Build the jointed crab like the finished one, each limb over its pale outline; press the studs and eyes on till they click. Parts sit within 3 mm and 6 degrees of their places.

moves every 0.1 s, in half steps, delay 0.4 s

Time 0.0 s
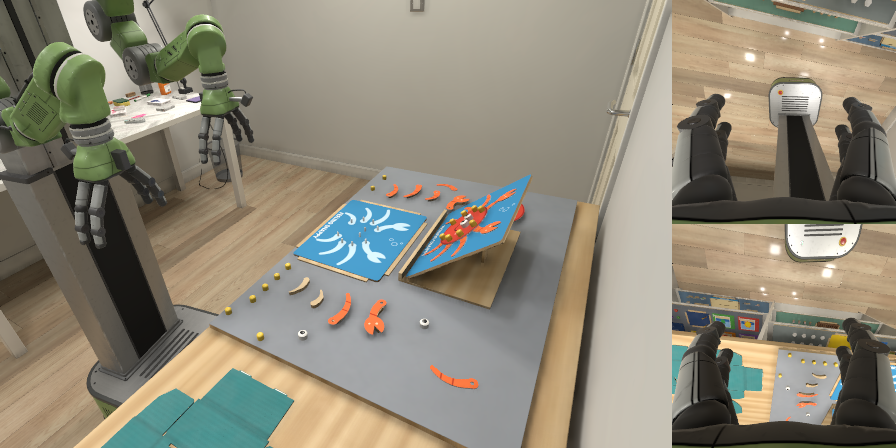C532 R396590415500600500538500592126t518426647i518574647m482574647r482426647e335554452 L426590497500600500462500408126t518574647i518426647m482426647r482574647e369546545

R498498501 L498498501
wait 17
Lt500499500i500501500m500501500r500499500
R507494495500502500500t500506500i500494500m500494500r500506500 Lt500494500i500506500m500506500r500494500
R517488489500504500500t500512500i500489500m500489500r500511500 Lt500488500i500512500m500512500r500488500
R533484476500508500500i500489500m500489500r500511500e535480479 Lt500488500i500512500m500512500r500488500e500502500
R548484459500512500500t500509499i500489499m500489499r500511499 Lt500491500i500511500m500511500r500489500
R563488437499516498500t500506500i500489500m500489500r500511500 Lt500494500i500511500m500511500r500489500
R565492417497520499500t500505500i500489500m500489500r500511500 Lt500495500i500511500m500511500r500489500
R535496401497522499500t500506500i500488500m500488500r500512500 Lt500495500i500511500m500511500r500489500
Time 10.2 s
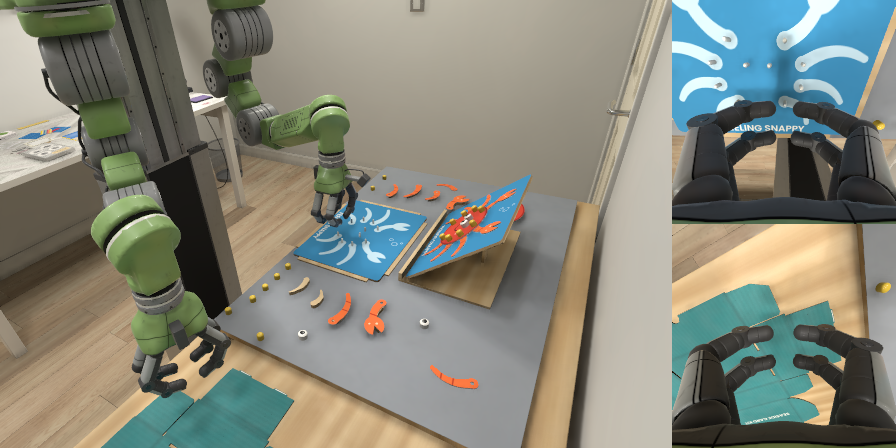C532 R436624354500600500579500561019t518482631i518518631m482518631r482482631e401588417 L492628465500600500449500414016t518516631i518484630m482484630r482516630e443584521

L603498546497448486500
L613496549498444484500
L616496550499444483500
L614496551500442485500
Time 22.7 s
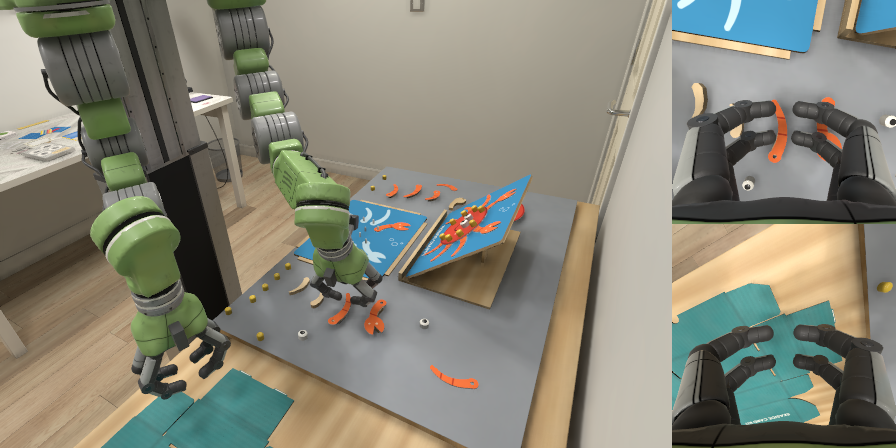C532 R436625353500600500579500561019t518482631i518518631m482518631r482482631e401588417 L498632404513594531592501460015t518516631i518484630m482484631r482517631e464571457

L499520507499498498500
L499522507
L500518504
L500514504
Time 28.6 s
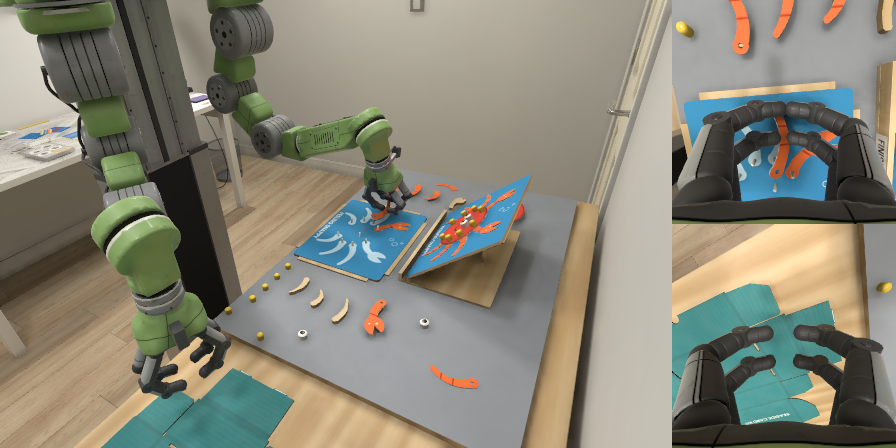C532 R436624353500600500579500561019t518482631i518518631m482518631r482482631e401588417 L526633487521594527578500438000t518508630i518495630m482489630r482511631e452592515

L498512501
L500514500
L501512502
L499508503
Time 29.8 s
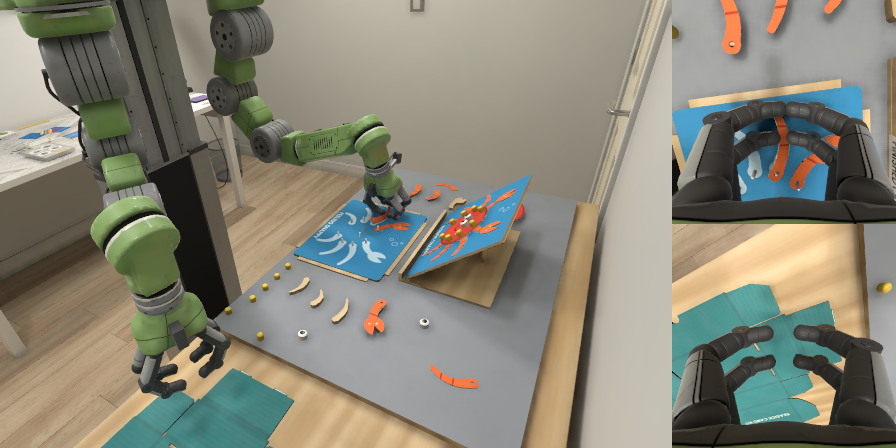C532 R436624353500600500579500561019t518482631i518518631m482518631r482482631e401589417 L527637488522594526576500435000t518508630i518495630m482489630r482511631e452594516

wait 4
Lt500500499i500500499m500502500r500497498
Lt500504500i500495500m500499500r500500499
Lt500508500i500490500m500496501r500504500
Lt500508501i500489501m500495501r500505500
Lr500506500
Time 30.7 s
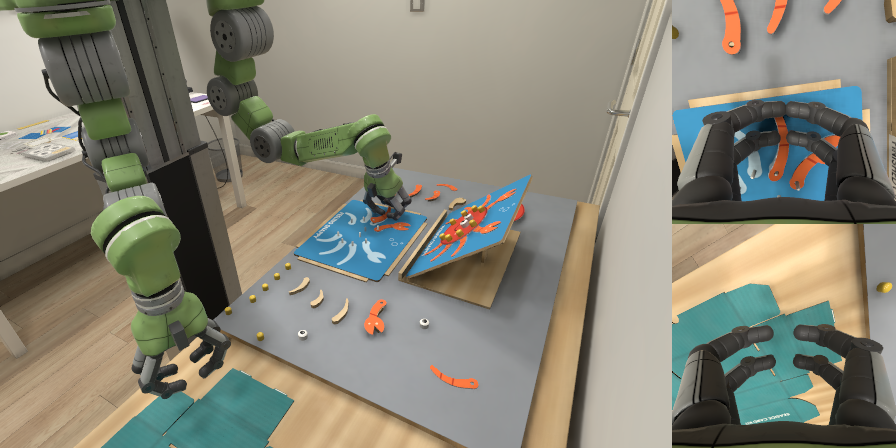C532 R436625353500600500579500561019t518482631i518518631m482518631r482482631e401589417 L527637488522594526576500435000t518508630i518495630m482489630r482511631e452594516

Lt500502500
Li500499500m500498501r500504501
Lm500498501r500501501
L498496501
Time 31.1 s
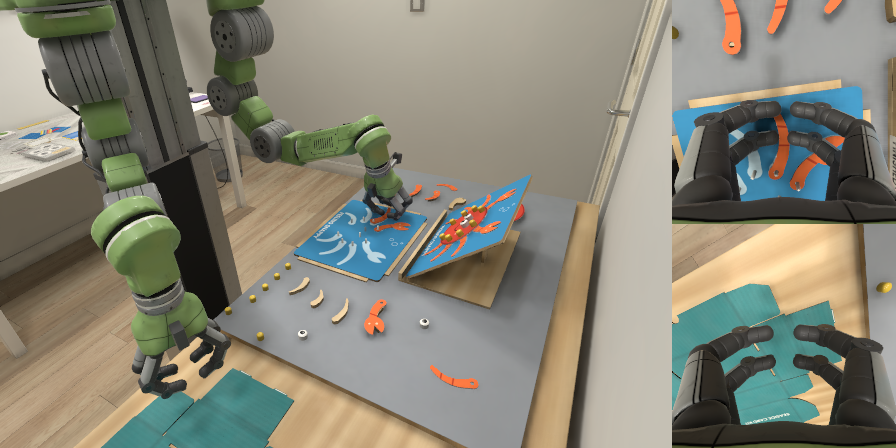C532 R436624354500600500579500561019t518482631i518518631m482518631r482482631e401589417 L527637488522594526576500435014t518516631i518486631m482486630r482514630e452594516

L496492502t500499500m500498500r500499500
L499486507500496500500m500499500
L502478514500490500500m500501500
L506476530500478500500m500501500
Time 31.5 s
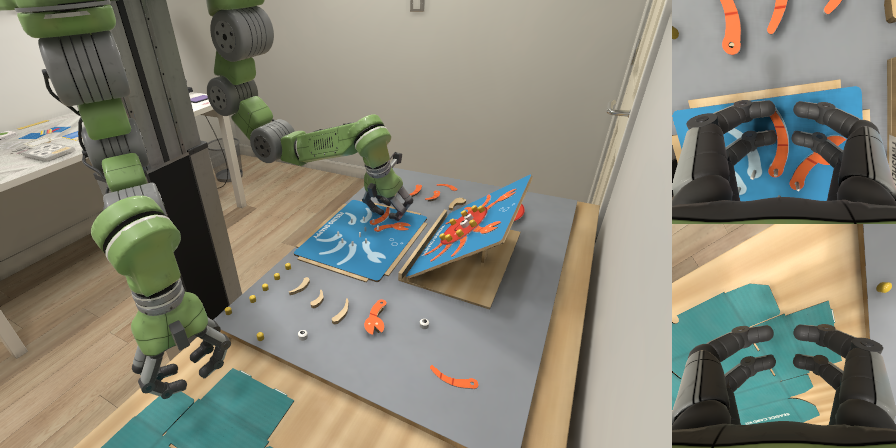C532 R436624353500600500579500561019t518482631i518518631m482518631r482482631e401589417 L527637488522594526576500435017t518517630i518483631m482484631r482517631e452594515

L511480547500464500500
L517488567500454500500
L520496587500446500500
L524498600500448500500
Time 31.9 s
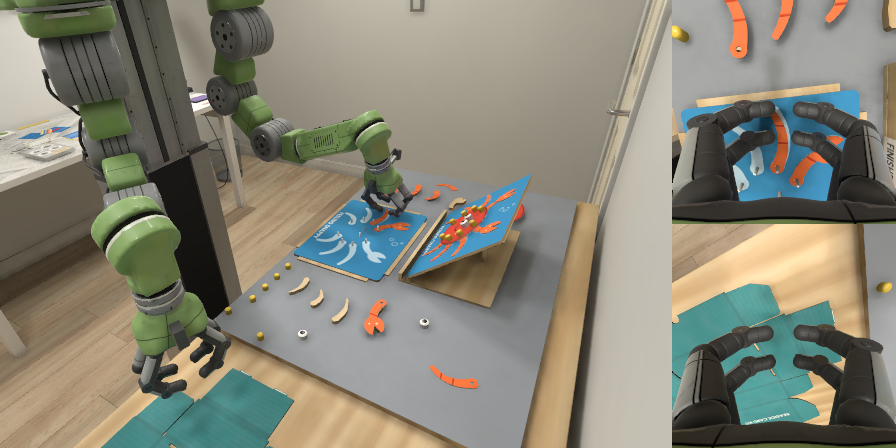C532 R436624353500600500579500561019t518482631i518518631m482518631r482482631e401589417 L527634490521594527579500439016t518516631i518483631m482483631r482516631e452592515

L523500603500456500500
L521498593500468500500
L517500577502482499500
L512500556502492499500
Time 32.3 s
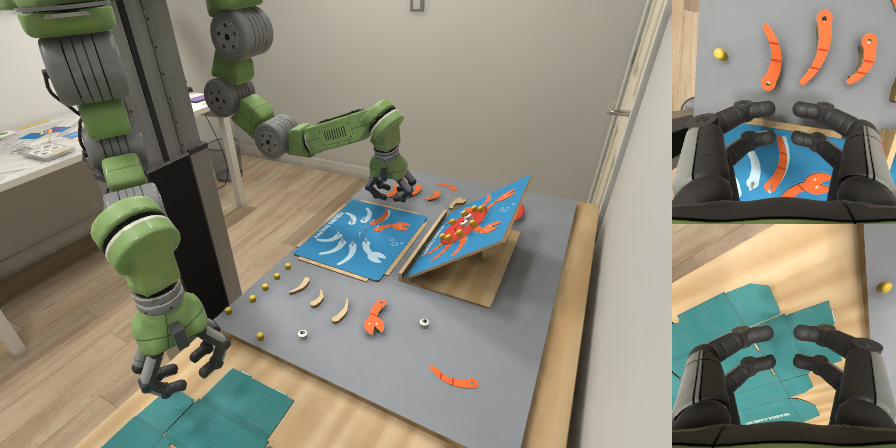C532 R436625353500600500579500561019t518482631i518518631m482518631r482482631e401589417 L531632508508594533597500475016t518516630i518483631m482484631r482516631e457590517

L508498536
L504498520
hold
hold
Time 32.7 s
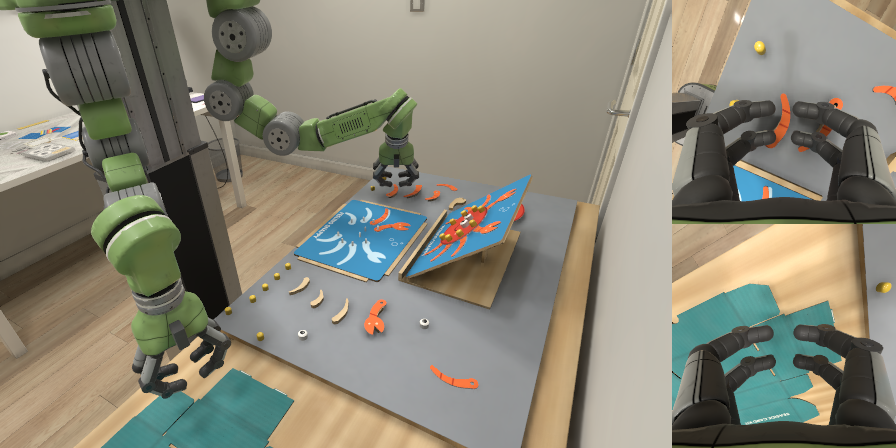C532 R436624354500600500579500561019t518482631i518518631m482518631r482482631e401589417 L535632525503594533600500491016t518516630i518483631m482484631r482516631e460590519

hold
L499510507500498500500
L498520512500496500500
L497522510
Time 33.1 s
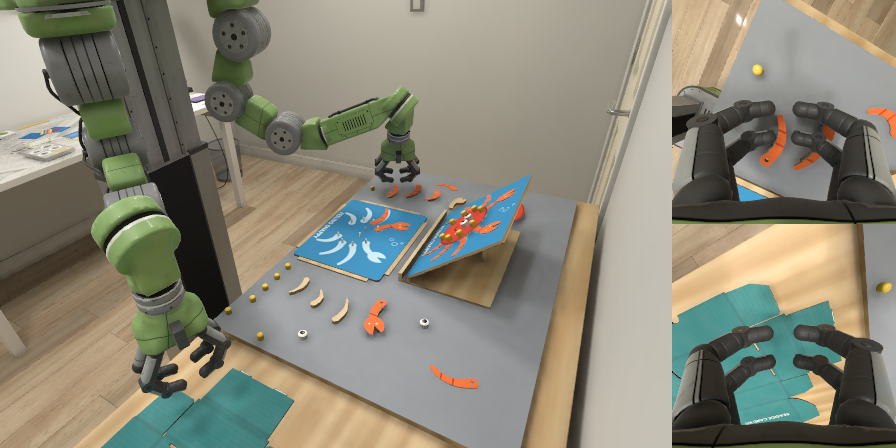C532 R436624354500600500579500561019t518482631i518518631m482518631r482482631e401589417 L536632527503594534600500491016t518516630i518483631m482484631r482516631e460590520

L499518503
L498512501
L498506501
L498502501
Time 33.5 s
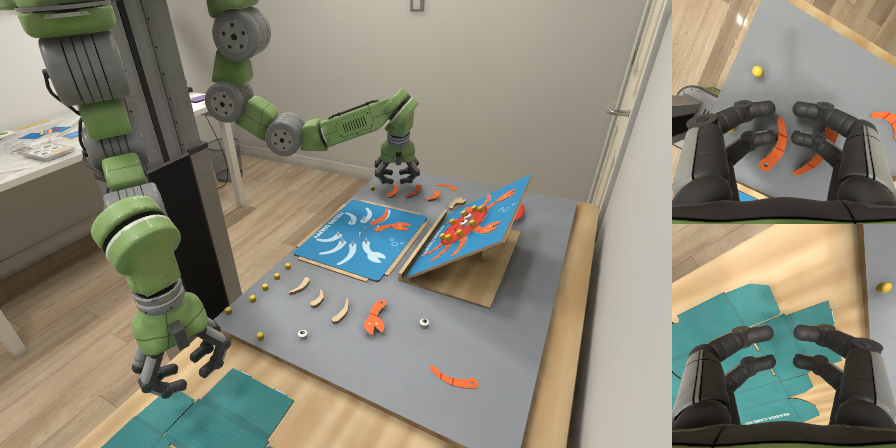C532 R436624354500600500579500561019t518482631i518518631m482518631r482482631e401589417 L536635529502594534600500493016t518516630i518483631m482484631r482516631e460592520

hold
hold
Lt500498500i500503500m500503500r500497500
Lt500495500i500505500m500505500r500495500
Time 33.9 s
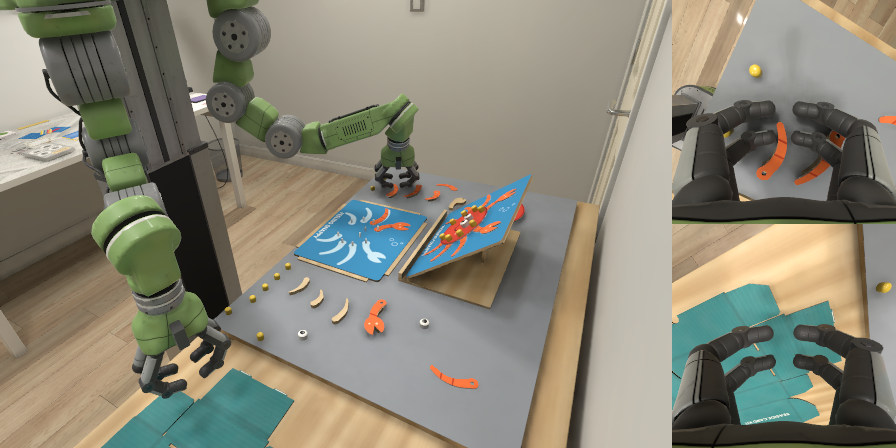C532 R436624354500600500579500561019t518482631i518518631m482518631r482482631e401589417 L536637529502594534600500493016t518516630i518483631m482484631r482516631e460593520

Li500505500m500505500r500495500
Lt500496500i500505500m500505500r500495500
Lt500497500i500505500m500505500r500495500
Lt500497500i500505500m500501500r500499500
Lt500497500i500505500m500500499r500501500
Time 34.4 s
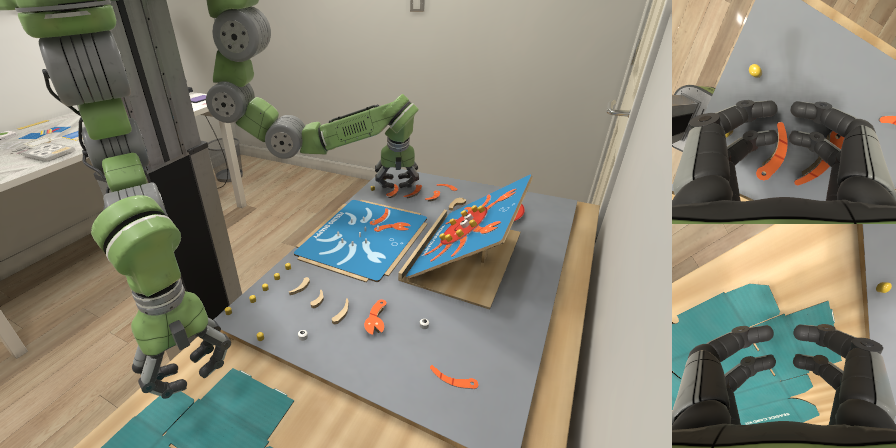C532 R436624354500600500579500561019t518482631i518518631m482518631r482482631e401589417 L536637529502594534600500493008t518512630i518487631m482488631r482512631e460593520

Lt500496500i500505499r500501499
Lt500496500
L498494501t500500499i500502498m500504498r500497498
L497486499t500500498i500503497m500505498r500496498
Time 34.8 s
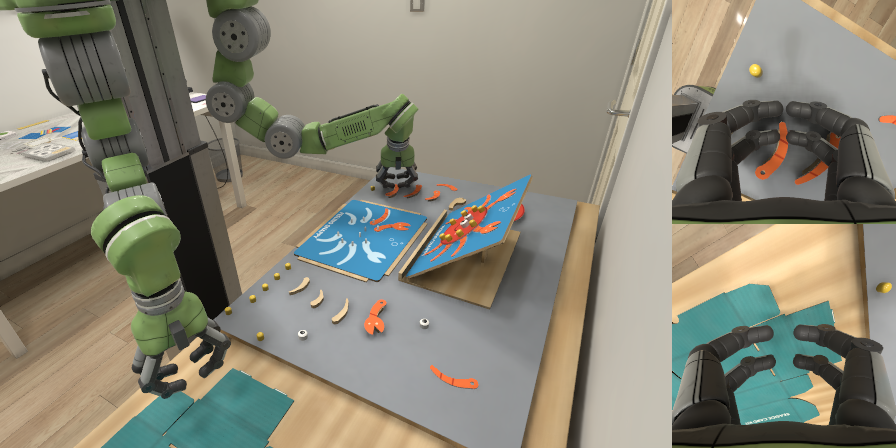C532 R436624354500600500579500561019t518482631i518518631m482518631r482482631e401589417 L536637529502594534600500493000t518508631i518493631m482488632r482511631e460593520

L501480491t500499498i500504497m500505498r500495498
L502476480500498500500i500504498r500495499
L503480460500494500500
L498486438500492500500i500503499m500505498
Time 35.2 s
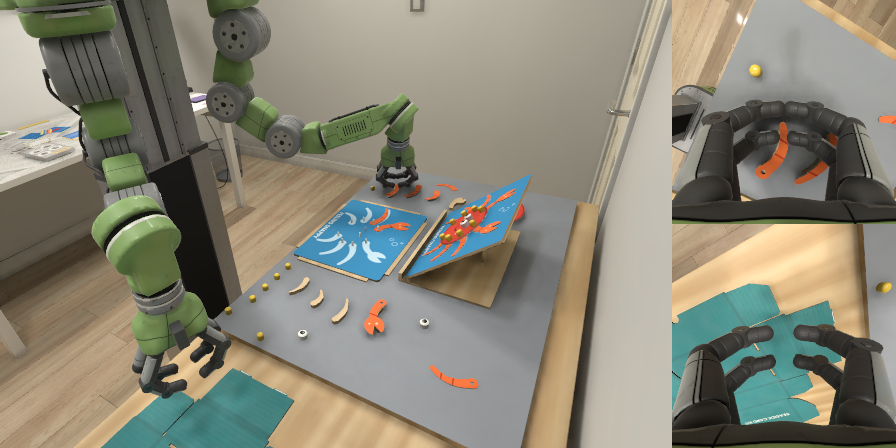C532 R436624354500600500579500561019t518482631i518518631m482518631r482482631e401589417 L536636529502594534600500493000t518508630i518494630m482489631r482511630e460592520

L485494415500490500500
L469498403500488500500
L441500408500488500500
L418500428500488500500
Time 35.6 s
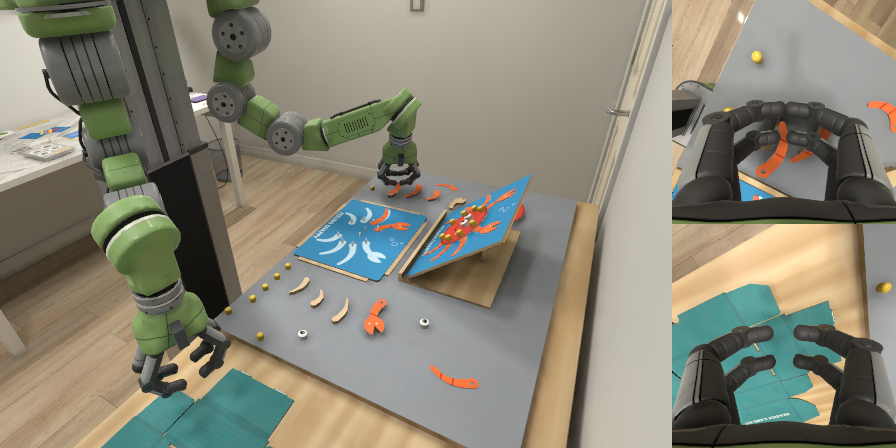C532 R436624354500600500579500561019t518482631i518518631m482518631r482482631e401589417 L536632520501594534600500496000t518507630i518495630m482489631r482510631e462590518

L416500452498488501500
L428502473498490501500
L450504488498494501500
L470504495498496501500
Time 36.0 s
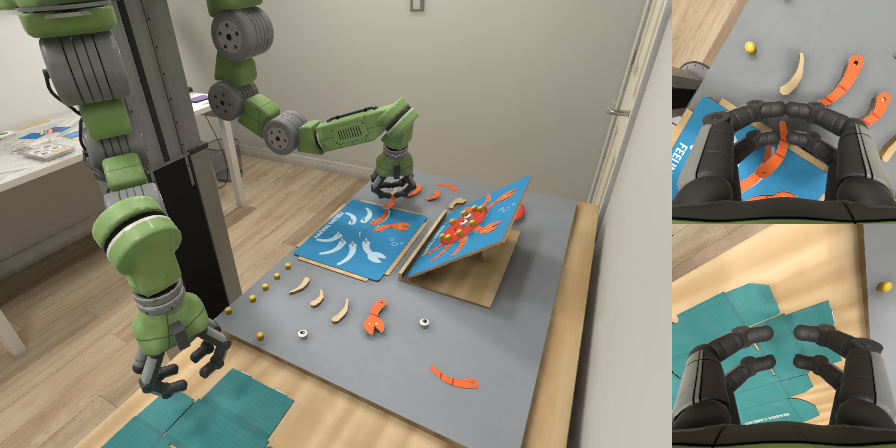C532 R436625353500600500579500561019t518482631i518518631m482518631r482482631e401589417 L525632501499594535600499505000t518507630i518495630m482489631r482511631e458588514

L485504500
L494504502
hold
L499500503
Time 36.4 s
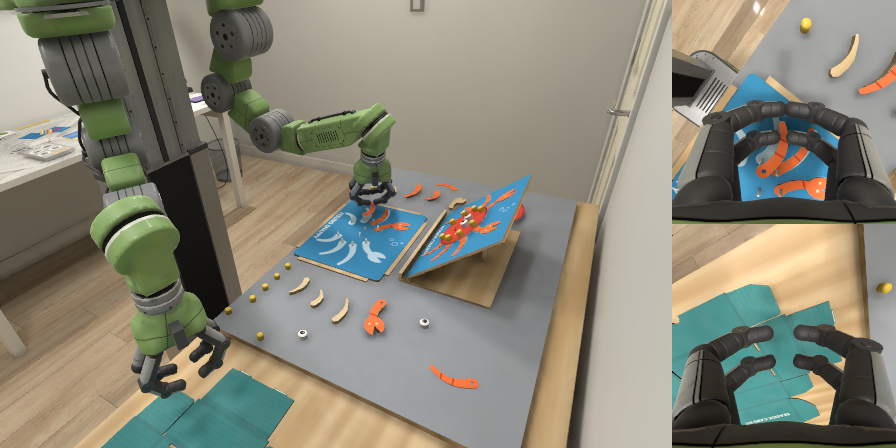C532 R436624354500600500579500561019t518482631i518518631m482518631r482482631e401589417 L513633496497594534599499510000t518507630i518495630m482489631r482511631e451587516

Lt500499500
hold
hold
L496504506501494502500t500499499
L492508512501488502500
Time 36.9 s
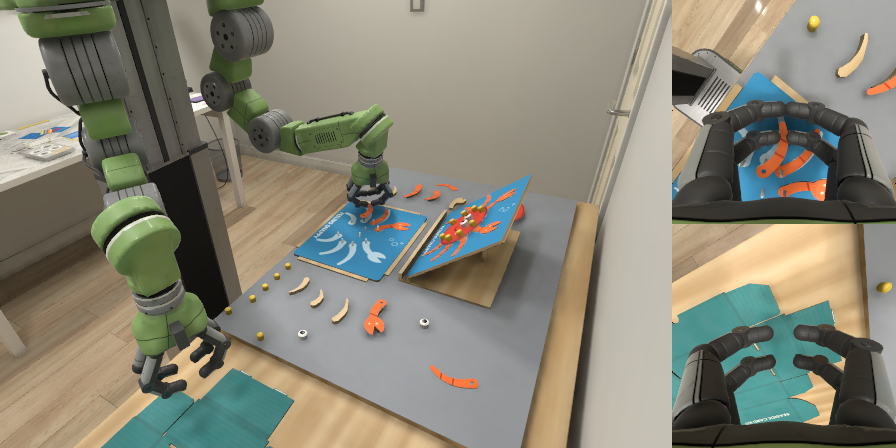C532 R436624354500600500579500561019t518482631i518518631m482518631r482482631e401589417 L513633497497594534599499510000t518508630i518495630m482489631r482511631e451587517

L494506511
L496504506500496500500
L499508503e500498500
L500512500e500500500
L498512501e500502500
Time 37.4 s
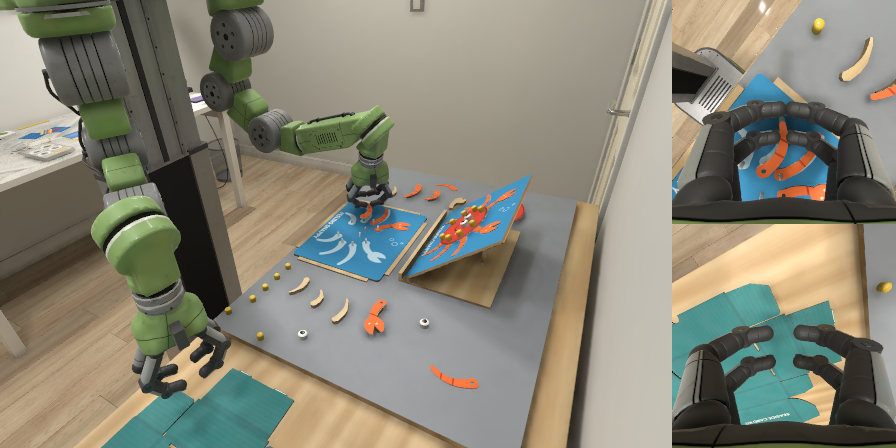C532 R436625353500600500579500561019t518482631i518518631m482518631r482482631e401589417 L512634498494594534599500516000t518508630i518495630m482489631r482511631e451587517

L498512501e498504501
L499510503e498502501
L498506501
L498506501
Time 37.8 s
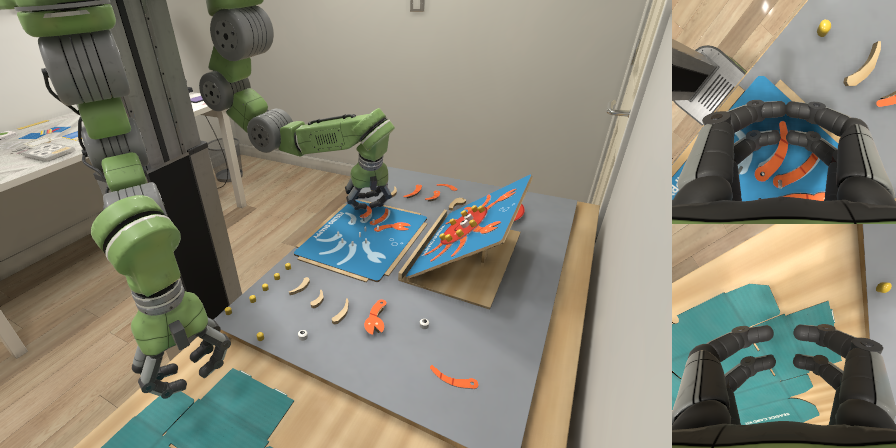C532 R436625353500600500579500561019t518482631i518518631m482518631r482482631e401588417 L512637498494594534599500516000t518508630i518495630m482489631r482511631e451587517

hold
hold
L501500502500500500500
hold
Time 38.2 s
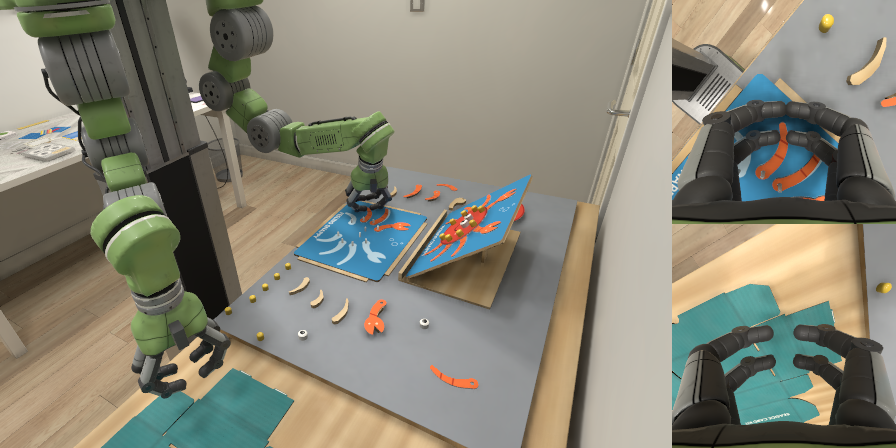C532 R436624354500600500579500561019t518482631i518518631m482518631r482482631e401588417 L512637498495594534599500516000t518508630i518495630m482489631r482510631e450587517

hold
L498500501r500496498
R499498503
L499500503
hold
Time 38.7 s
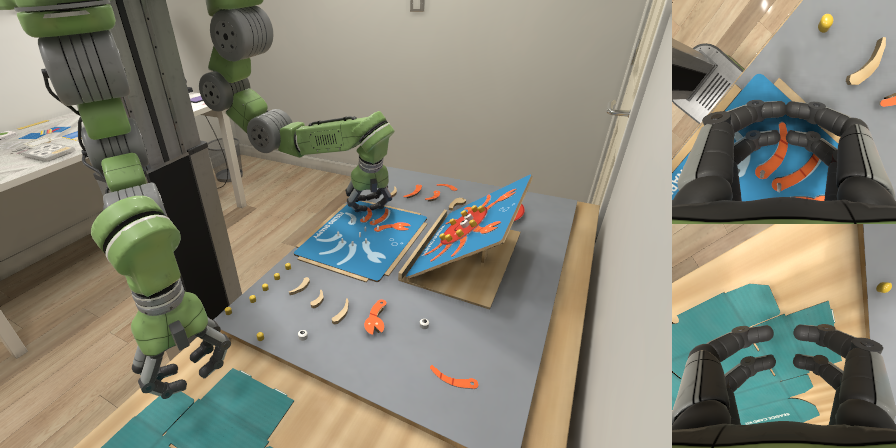C532 R436625353500600500579500561019t518482631i518518631m482518631r482482631e401588417 L512637498495594534599500516000t518508630i518495630m482489631r482510631e450587517

Li500502499
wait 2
L498502501t500501499i500499499m500503498r500498498
L496504502t500505500i500494500m500499499r500502499
L496506502t500508501i500489501m500496500r500505500
Li500491501m500494500r500505500
Lm500493501r500506501
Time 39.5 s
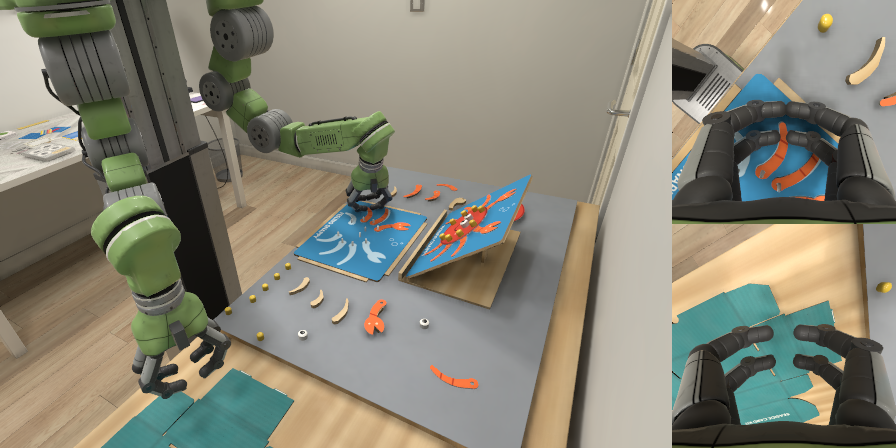C532 R436624354500600500579500561019t518482631i518518631m482518631r482482631e401588417 L512637498495594534599500516000t518508630i518495630m482489631r482511631e450587517

Lt500501500r500506502
Lm500494502
L499500503i500499500m500495503r500505503
L499496503
